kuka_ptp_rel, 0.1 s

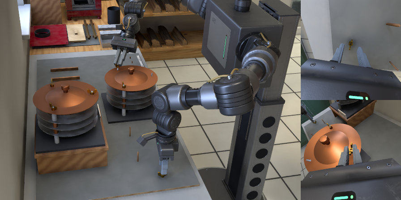R joints 105 57 -120 125 -16 -7 -90, 518 -166 190, 41 71 -57, 87 -50 1, 12. L joints 105 54 -125 114 -66 0 -40, 448 393 54, 0 0 -100, -12 -99 0, 38. Torso joints 721. Base. Camera 770 1452 1019, -21 -82 -53, -97 22 3

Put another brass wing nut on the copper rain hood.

R: PTP_REL {A1 0.25, A2 -0.15, A3 0.13, A4 0.10, A5 -0.22, A6 -0.05, A7 0.38}
R: GRIP(0.0)
